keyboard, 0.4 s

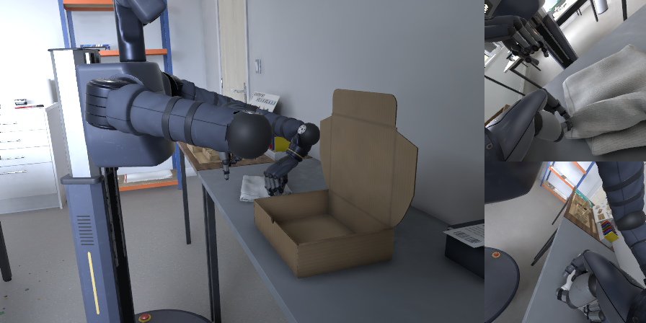R -63 330 1125, 0 100 0, -11 0 99, 11, tips 15 28 124, 15 65 125, 6 43 75, -10 41 66, -21 39 60. L 94 416 1145, 0 100 0, 96 0 27, 0, tips 16 -40 123, 17 -54 124, 7 -45 63, -11 -43 56, -22 -42 51. Base. Camera 433, -1 25 97, 100 4 0

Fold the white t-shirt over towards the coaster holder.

L> d2 r14 w1
